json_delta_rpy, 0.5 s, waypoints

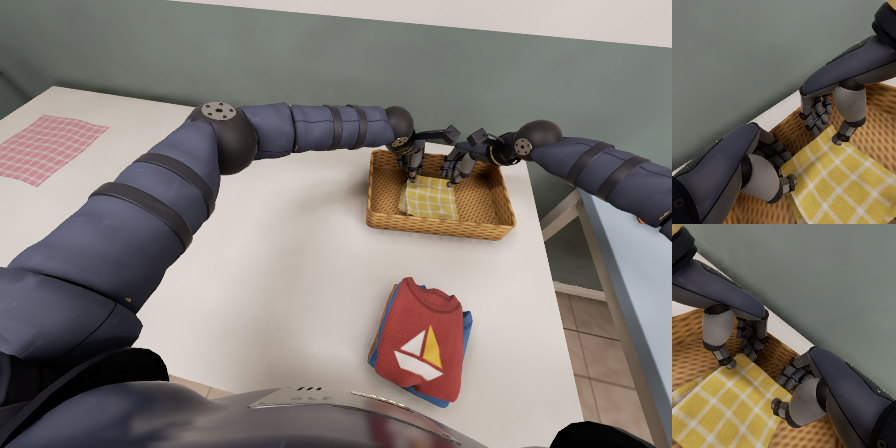R 646 -210 45, -10 24 -96, 97 23 -4, 20, tips 15 29 124, 21 64 125, 4 65 125, -13 65 122, -28 67 109. L 647 -124 46, -11 -23 -97, -97 26 5, 20, tips 15 -29 124, 21 -64 125, 4 -64 125, -12 -65 121, -28 -67 109. Base. Head 8 56. Camera 121 10 554, 55 8 -83, 14 -99 0

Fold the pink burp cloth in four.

{"right": {"position": {"x": -32.5, "y": -13.0, "z": 108.2}, "rotation": {"roll": -3.6, "pitch": -4.0, "yaw": -7.9}, "thumb": {"thumb_x": 0.0, "thumb_y": -0.2, "thumb_z": 0.2}, "index": {"index_x": -0.1, "index_y": 0.4, "index_z": 0.0}, "middle": {"middle_x": -0.5, "middle_y": 0.4, "middle_z": -0.3}, "ring": {"ring_x": 0.3, "ring_y": -0.1, "ring_z": 0.0}, "little": {"little_x": 0.0, "little_y": 0.1, "little_z": 0.0}}, "left": {"position": {"x": -30.0, "y": 45.1, "z": 107.2}, "rotation": {"roll": 5.4, "pitch": -5.1, "yaw": 2.1}, "thumb": {"thumb_x": 0.0, "thumb_y": -0.1, "thumb_z": 0.3}, "index": {"index_x": 0.1, "index_y": 0.0, "index_z": -0.3}, "middle": {"middle_x": 0.0, "middle_y": -0.1, "middle_z": 0.2}, "ring": {"ring_x": 0.0, "ring_y": -0.1, "ring_z": 0.0}, "little": {"little_x": -0.3, "little_y": 0.7, "little_z": 0.0}}, "base": {"forward": 0.1, "left": 0.0, "turn_left": 0.0}}
